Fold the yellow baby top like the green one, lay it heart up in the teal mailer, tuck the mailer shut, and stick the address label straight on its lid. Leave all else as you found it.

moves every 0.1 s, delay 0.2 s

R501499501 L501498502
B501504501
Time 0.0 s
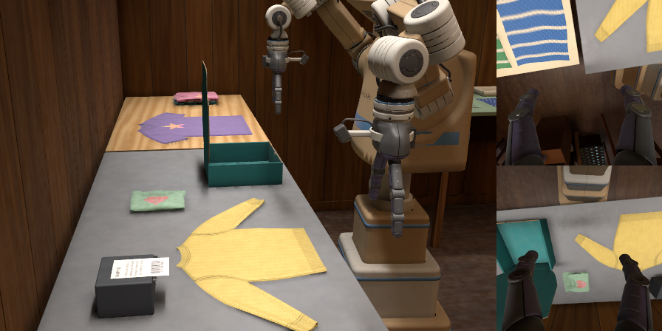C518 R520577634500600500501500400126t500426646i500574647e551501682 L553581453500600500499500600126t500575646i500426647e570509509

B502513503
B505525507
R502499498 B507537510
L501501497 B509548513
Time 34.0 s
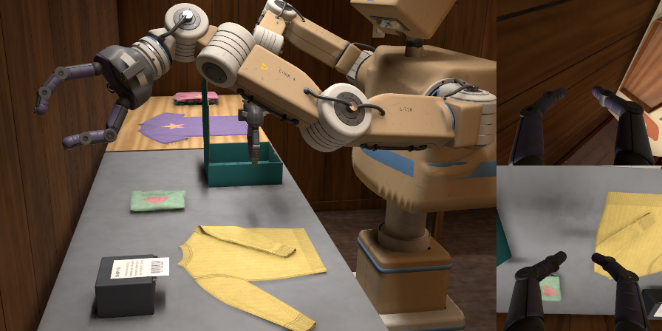C518 R503607604500600500513500401039t500472646i500527646e521520652 L435542431434545440558581496039t500528646i500473647e535547465

L509519496483495490500e499500505
L510517493484495490500e498501505
L510514493485496491500e499501504
L510514492486496492500e498503504
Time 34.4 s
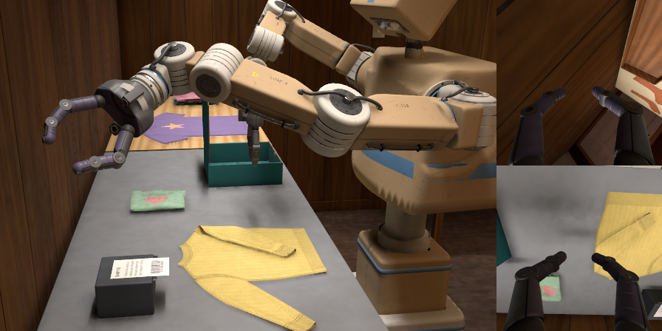C518 R503607604500600500513500401039t500472646i500527646e522520652 L438551429445535424571567480039t500528646i500473647e534547465

L510511491487496493500e498502505
L510508492489496494500e497501506
L510506493490497495500e498501504
L509504494491498496500
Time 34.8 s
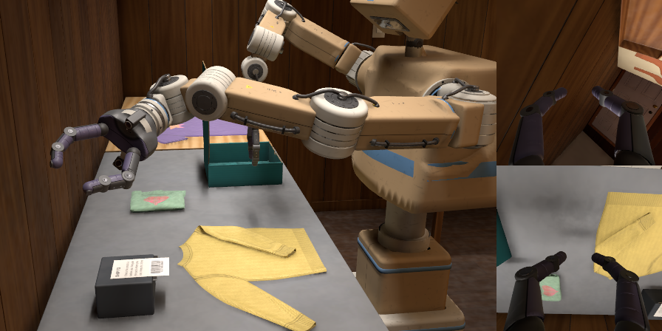C518 R503607604500600500513500401039t500472646i500527646e521520652 L441557425454523414580553471039t500528646i500473647e534548465

L508503494493498496500
L506502495496498497500
L505500498497499499500
L504499500
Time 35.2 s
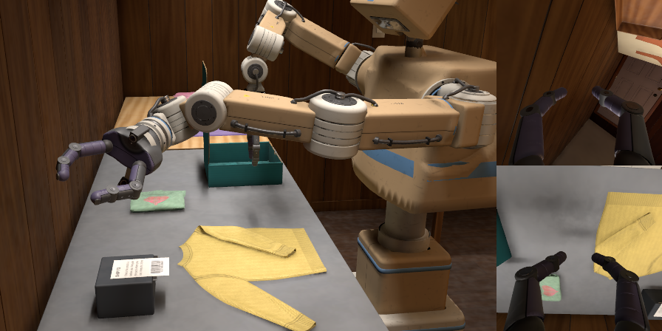C518 R503607604500600500513500401039t500472646i500527646e521520652 L444559422458515411584544468039t500528646i500473647e535549465

hold
hold
hold
L501498502
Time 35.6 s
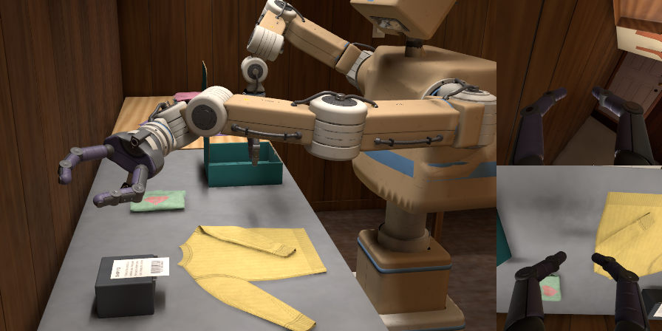C518 R503607604500600500513500401039t500472646i500527646e521520652 L445560421459512410585542467039t500528646i500473647e535550464

L498498505500503500500e497497506
L491497512501509501500e499494502
L484497521503515501500e502494497
L480501532505521501500e504493492
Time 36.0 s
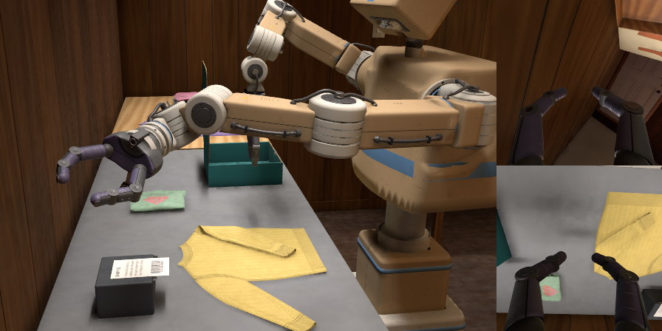C518 R503607604500600500513500401039t500472646i500527646e521520652 L443560422456512411584542464039t500528646i500473647e535549465

L480507543507526499500e506491489
L485516552509529496500e509490487
L495528559512531491500e510489484
L512543563515531485500e514486482
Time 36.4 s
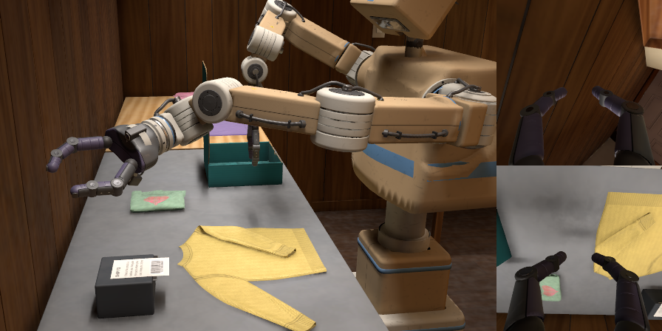C518 R503607604500600500513500401039t500472646i500527646e521520652 L434562438430519431568546443039t500528646i500473647e537546461

L533555560517527479500e514487482
L555567556518524472500e517488481
L574569545517518467500e517489483
L592567533516512463500e518491483
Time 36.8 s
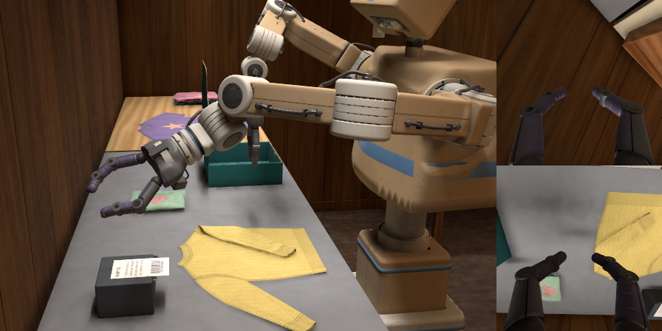C518 R503607604500600500513500401039t500472646i500527646e521520652 L442584465417549472552545428039t500528646i500473647e543540453

L605562523513507461500e518492484
L609551512510503461500e516493487
L604537504507500464500e515496488
L596526500504498468500e512495492
